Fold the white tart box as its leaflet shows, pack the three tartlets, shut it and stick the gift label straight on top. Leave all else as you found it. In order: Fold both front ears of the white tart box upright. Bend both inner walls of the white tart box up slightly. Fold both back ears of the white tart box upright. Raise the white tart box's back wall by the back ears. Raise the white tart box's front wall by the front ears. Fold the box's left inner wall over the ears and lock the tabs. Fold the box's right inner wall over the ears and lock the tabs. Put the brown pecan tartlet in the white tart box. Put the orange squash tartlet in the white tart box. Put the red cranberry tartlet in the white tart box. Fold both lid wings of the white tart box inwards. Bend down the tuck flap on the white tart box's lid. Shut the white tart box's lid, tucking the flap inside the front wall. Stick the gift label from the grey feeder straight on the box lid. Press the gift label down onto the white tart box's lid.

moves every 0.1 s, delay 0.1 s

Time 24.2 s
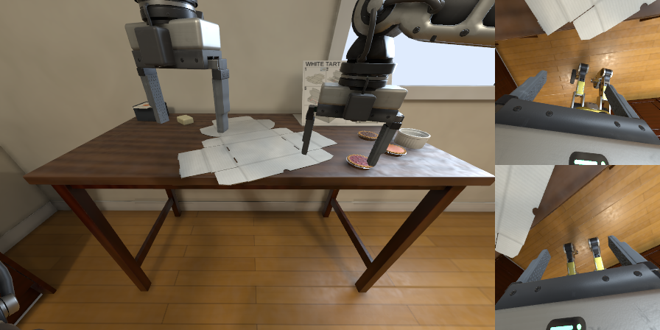C533 R541544323500600500594500465110e586501268 L473526319500600500594500465110e409486291 E521533

hold
R500499500 L500499500
R500495500e500495500 L500495500e500495500
R500489500e500489500 L500490500e500489500
R500485500e500484500 L500485500e500484500
R500481500e500481500 L500481500e500481500
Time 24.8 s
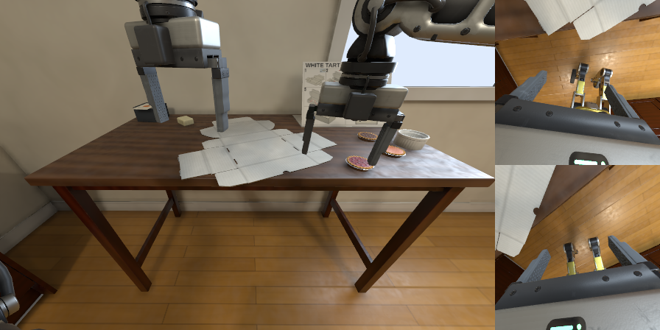C533 R541544323500600500594500465110e586501268 L473526319500600500594500465110e409486291 E521533

R500477500e499479500 L500477500e501479500
R500474500e498478500 L500474500e501478499
R500477500e499479500 L500477500e501479499
R500480500e500480500 L500480500e500480500
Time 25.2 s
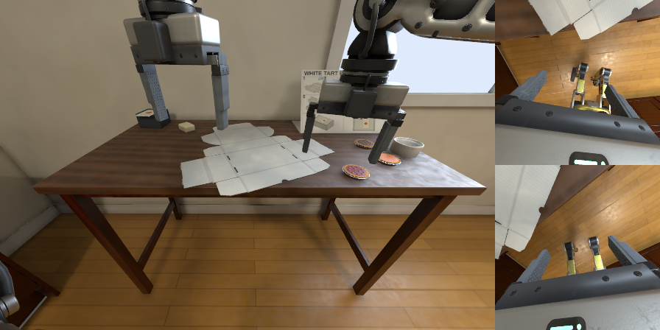C533 R541543323500600500594500465110e585500268 L473524319500600500594500465110e409485290 E521533

R500481500e500480500 L500481500e500480500
R500480500e500480500 L500479500e500480500
R500480500e500480500 L500480500e500480500
R500479500e500480500 L500480500e500480500
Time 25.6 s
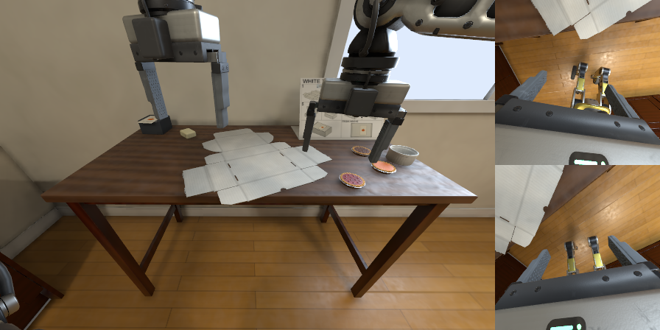C533 R541542323500600500594500465110e585500268 L473524319500600500594500465110e409485290 E521533

R500480500e500480500 L500481500e500480500
R500481500e500480500 L500481500e500480500
R500482500e500480500 L500481500e500480500
R500480500e500480500 L500480500e500480500
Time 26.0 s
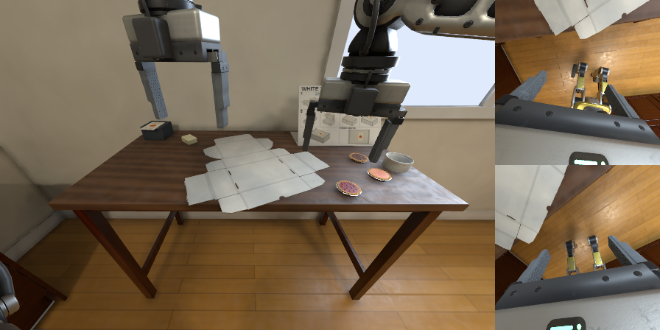C533 R541542323500600500594500465110e585500268 L473524319500600500594500465110e409485290 E521533

R500480500e500480500 L500480500e500480500
R500479500e500480500 L500480500e500480500
R500481500e500481500 L500481500e500480501
R500481500e500480500 L500481500e500480501
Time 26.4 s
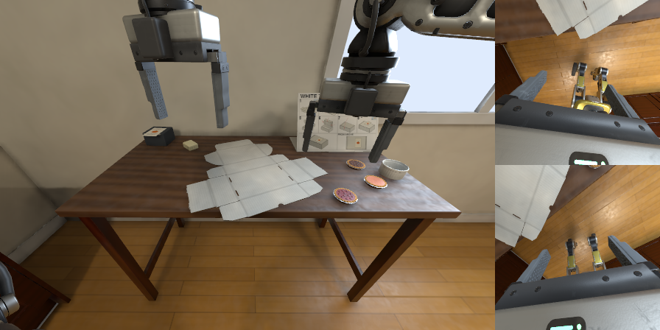C533 R541542323500600500594500465110e585500267 L473524319500600500594500465110e409485290 E521533

R500480500e500480500 L500479500e500480500
R500479500e500480500 L500480500e500480500
R500480500e500480500 L500480500e500480500
R500480500e500480500 L500480500e500480500
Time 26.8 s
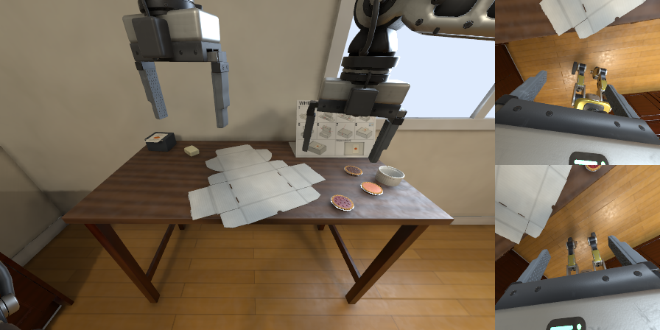C533 R541542323500600500594500465110e585499268 L473524319500600500594500465110e409484290 E521533

R500480500e500480500 L500480500e500480500
R500481500e500480500 L500481500e500480500
R500484500e501481500 L500484500e499481501
R500488500e502484501 L500488500e498484501
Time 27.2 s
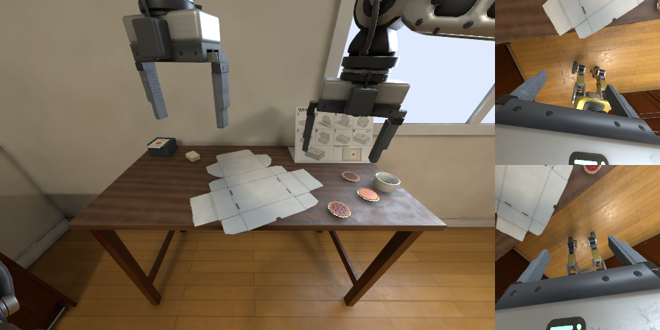C533 R541542323500600500594500465110e585500268 L473524319500600500594500465110e409485291 E521533

R500494500e501491501 L500494500e499491501
L500498500
hold
hold
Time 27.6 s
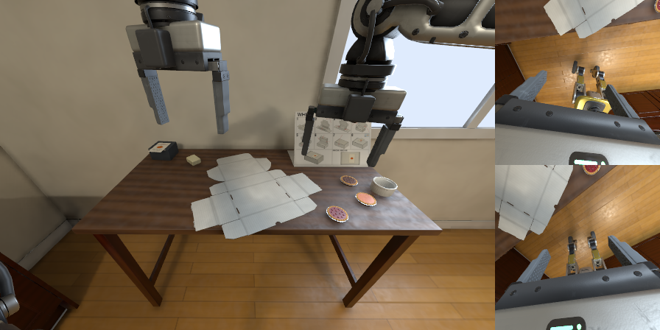C533 R541544323500600500594500465110e586501268 L473526319500600500594500465110e409486291 E521533

hold
hold
B501500497
B503500488
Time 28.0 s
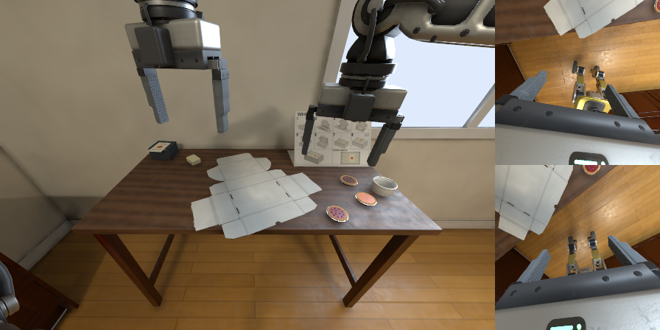C533 R541544323500600500594500465110e586501268 L473526319500600500594500465110e409486291 E521533

B506500474
B509500460
R502500500 L502500501 B512499447
B515499437
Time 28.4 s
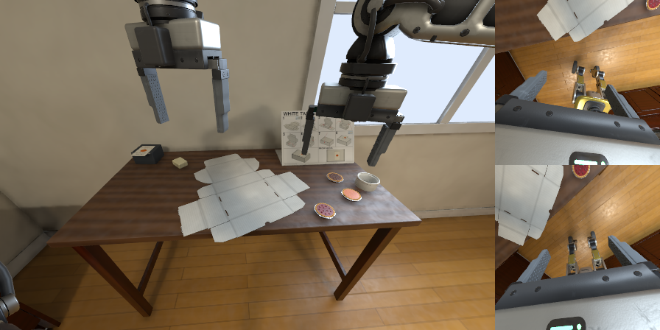C533 R542544323500600500594500465110e586501268 L474526319500600500594500465110e409486291 E521533

B517499430
R501500500 B518499427
B517499426
B516499429
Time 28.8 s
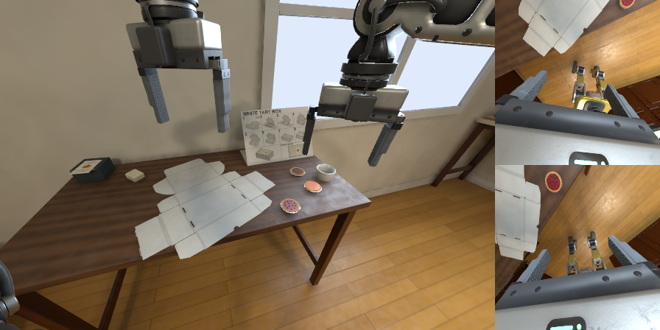C533 R542544323500600500594500465110e584501269 L474526319500600500594500465110e407486287 E521533

B515499434
B514499442
B511499453
B508500466
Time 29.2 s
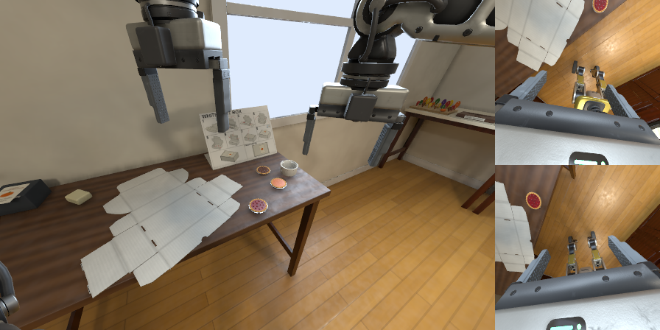C533 R542544323500600500594500465110e586501267 L474526319500600500594500465110e409485291 E521533

R499499500 B505500480
R498499500 B504500493
R498500500 L498500500 B510500500
L499500500 B522500501
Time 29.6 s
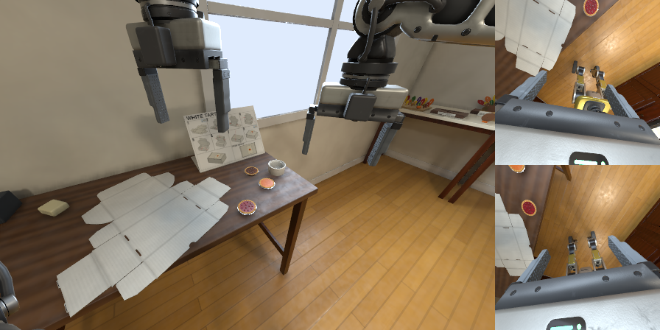C533 R542544323500600500594500465110e586501268 L474526319500600500594500465110e409486291 E521533

B537500500
B548500500
B557500500
B562500500
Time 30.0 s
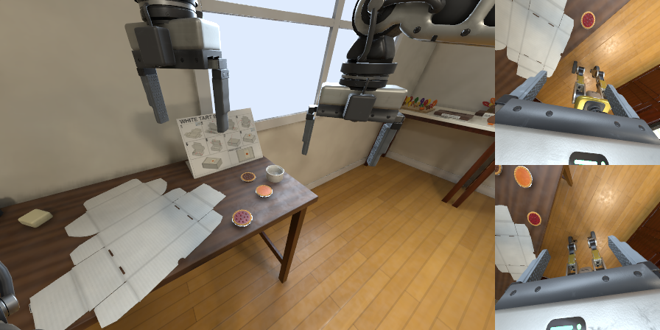C533 R541544323500600500594500465110e585501265 L473526319500600500594500465110e408486288 E521533

B563500500
B561500500
B557500500
B549500500
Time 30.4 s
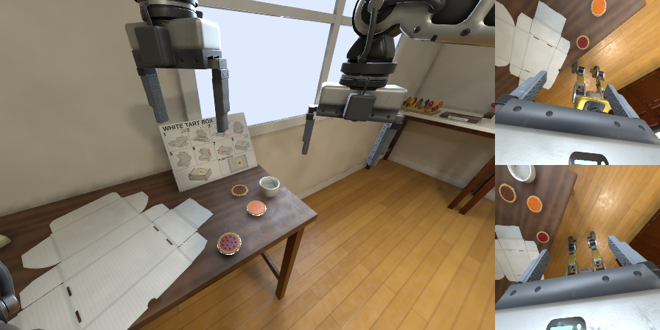C533 R541544323500600500594500465110e586501267 L473526319500600500594500465110e409486291 E521533

B538500500
B526500500
B513500501
B503500503
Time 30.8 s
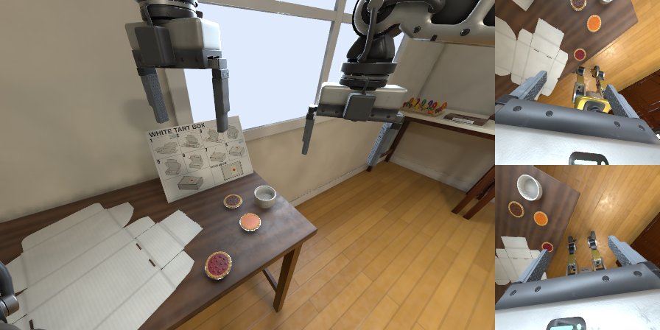C533 R541544323500600500594500465110e585501267 L473526319500600500594500465110e409486290 E521533

B499500509
B499500517
B500500525
R499500502 B500500533
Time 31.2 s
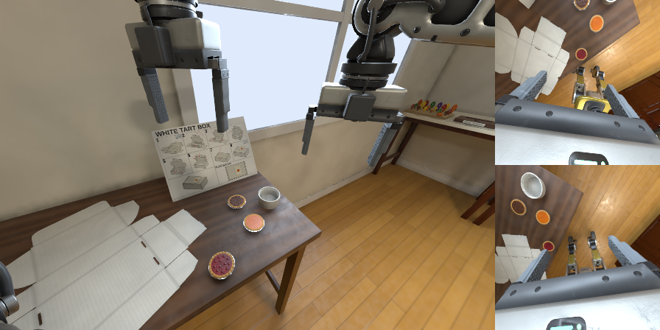C533 R541544323500600500594500465110e586501268 L473526319500600500594500465110e409486291 E521533

R499500501 L499500500 B501500541
B501500548
L499500500 B500500554
B500500560
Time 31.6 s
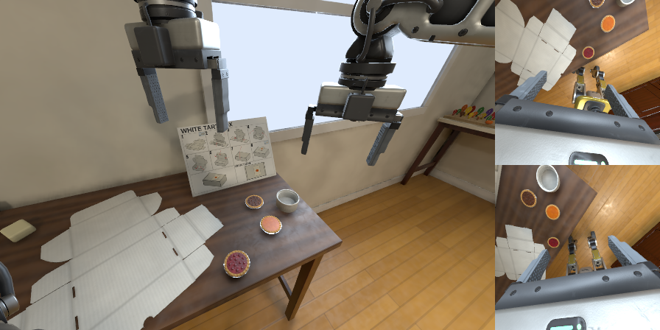C533 R541544324500600500594500465110e585501268 L473526319500600500594500465110e408486291 E521533

B500500566
R499500500 B500500571
B500500575
B500500578
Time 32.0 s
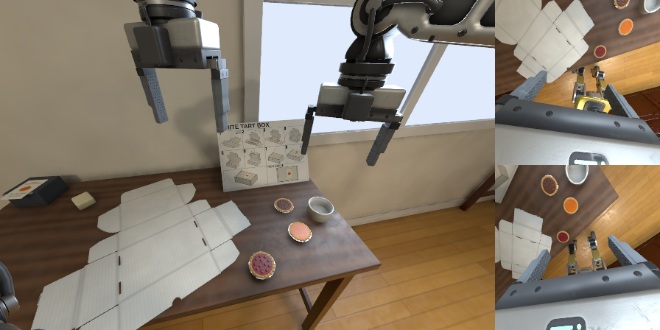C533 R541544324500600500594500465110e585501268 L473526319500600500594500465110e408486291 E521533

B500500581
L499500500 B500500583
B500500583
B500500583
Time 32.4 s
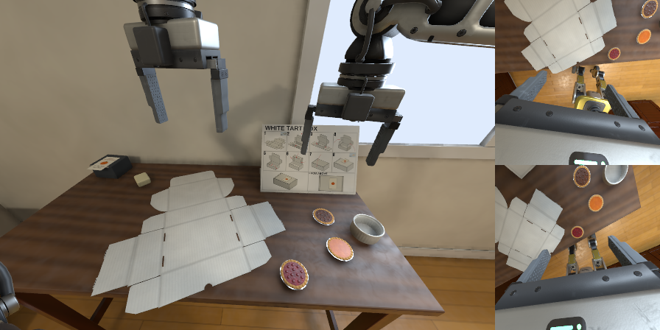C533 R541544324500600500594500465110e587501265 L473526319500600500594500465110e411486293 E521533

B500500583
B500500582
B500500580
B500500576
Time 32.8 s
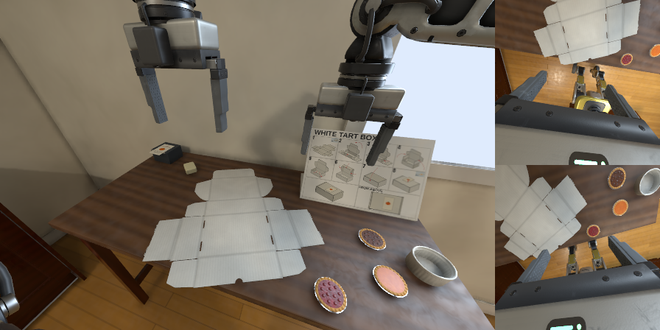C533 R541544324500600500594500465110e585501268 L473526319500600500594500465110e408486291 E521533

B500500572
B500500568
B500500563
L501500500 B500500557
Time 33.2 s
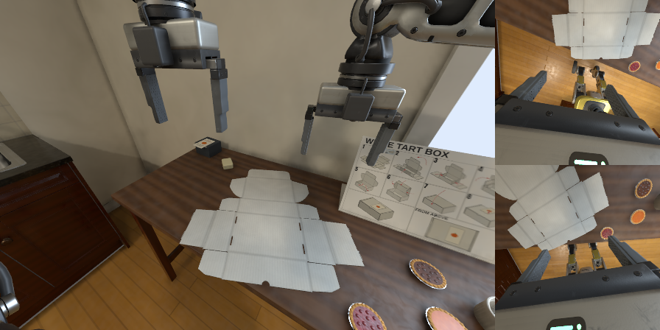C533 R541544324500600500594500465110e585501268 L473526319500600500594500465110e408486291 E521533

B500500551
B500500544
B500500536
B500500528
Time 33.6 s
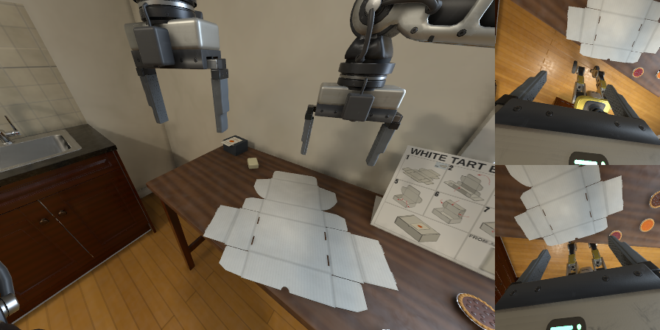C533 R541544324500600500594500465110e586501267 L473526319500600500594500465110e410486292 E521533

R501500499 B500500521
L501500500 B500500513
hold
R501500500 L501500500
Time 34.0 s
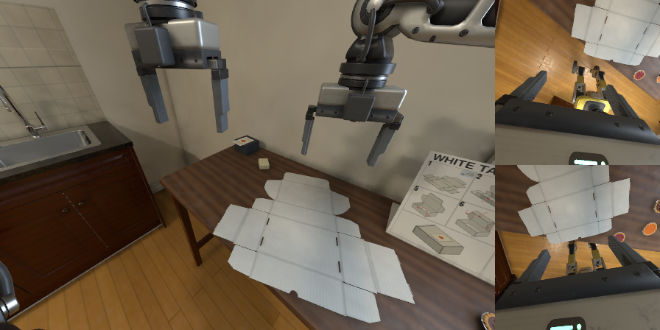C533 R541544323500600500594500465110e586501268 L473526319500600500594500465110e409486291 E521533

hold
hold
hold
E497502
E479513
